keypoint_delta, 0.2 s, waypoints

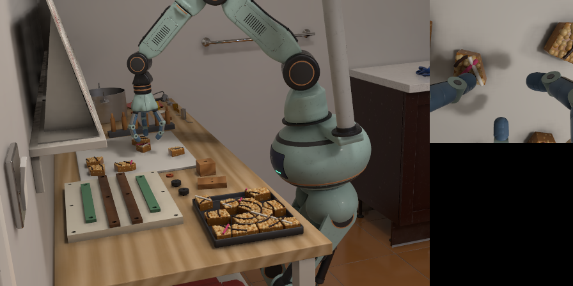R -261 490 1817, 1 100 1, 25 0 -97, 60, tips 0 -38 146, 33 19 147, -33 19 146. Base. Camera 1418, -2 28 96, 100 6 0

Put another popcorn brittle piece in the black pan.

R484504530499500505496500495t500500501i500500500m500500500 B500500500
